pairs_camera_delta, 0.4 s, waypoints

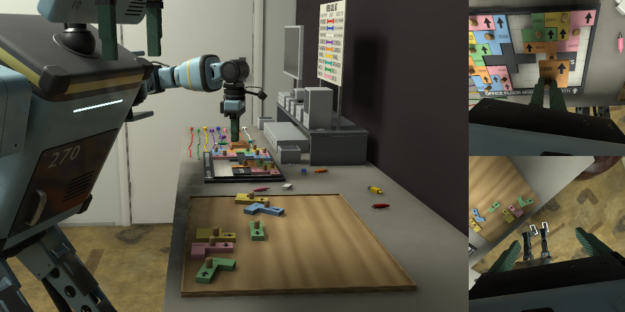R -150 -158 754, 0 97 24, -36 23 -90, 110. L 2 -58 1593, 0 97 23, -19 23 -95, 12. Base. Camera 444, 0 -97 -24

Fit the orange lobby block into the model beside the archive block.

R: position x=+0 y=+0 z=+0 | L: position x=-29 y=+13 z=+68 rotation rx=+0.5 ry=-0.5 rz=-0.1 grip=-12 | base forward=+0 left=+0 turn_left=+0.0
